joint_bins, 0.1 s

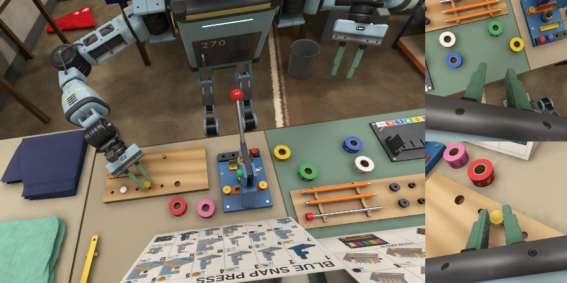R joints 93 71 -78 99 -84 32 -21, 593 -340 60, 58 48 -65, 64 -77 0, 20. L joints 114 70 -54 129 -87 89 32, 448 274 282, 46 -24 -85, -46 -89 0, 28. Torso joints 396. Base. Camera 900 -88 734, -54 -2 -84, 10 99 -9

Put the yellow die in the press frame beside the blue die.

133 128 129 139 114 132 148 26 128 128 128 128 128 128 128 65 128 128 128 128
